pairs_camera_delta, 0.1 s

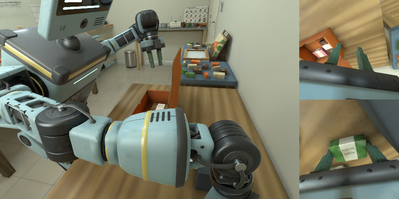R 173 269 349, 19 91 37, 72 -38 58, 80. L 35 -178 821, 20 93 31, 81 -33 48, 40. Base. Camera 438, -5 -86 -51

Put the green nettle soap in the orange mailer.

R: position x=+0 y=-3 z=-2 rotation rx=-0.1 ry=+0.1 rz=-0.2 grip=-5 | L: position x=+0 y=+0 z=+0
